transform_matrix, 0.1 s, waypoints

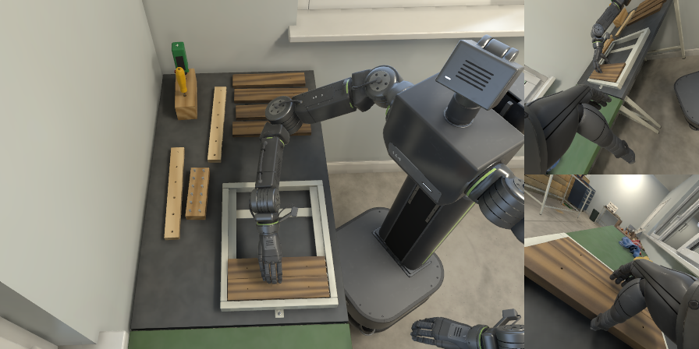R 528 -32 829, 4 25 -97, 49 84 24, 71, tips 13 -3 105, 18 81 106, 3 81 105, -11 82 102, -23 82 89. L 331 342 956, 0 0 -100, -50 87 0, 81, tips 13 10 103, 18 -89 104, 3 -90 105, -11 -90 102, -24 -88 86. Base. Camera 792 322 1993, -28 -46 -84, -85 53 0
right matrix: -0.872 0.487 0.044 0.528 0.481 0.840 0.251 -0.032 0.085 0.241 -0.967 0.829; gripper: 0.071; thumb: 0.013 -0.003 0.105; index: 0.018 0.081 0.106; middle: 0.003 0.081 0.105; ring: -0.011 0.082 0.102; little: -0.023 0.082 0.089
left matrix: -0.867 -0.499 0.001 0.331 -0.499 0.867 -0.005 0.342 0.002 -0.005 -1.000 0.956; gripper: 0.081; thumb: 0.013 0.010 0.103; index: 0.018 -0.089 0.104; middle: 0.003 -0.090 0.105; ring: -0.011 -0.090 0.102; little: -0.024 -0.088 0.086
base: 0.000 0.000 0.000

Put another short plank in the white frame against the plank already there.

right matrix: -0.872 0.488 0.043 0.525 0.482 0.840 0.248 -0.038 0.085 0.237 -0.968 0.849; gripper: 0.070; thumb: 0.013 -0.002 0.105; middle: 0.003 0.082 0.105; ring: -0.011 0.081 0.102
left matrix: -0.864 -0.504 -0.002 0.332 -0.504 0.864 0.000 0.342 0.002 0.001 -1.000 0.956
base: 0.000 0.001 0.001
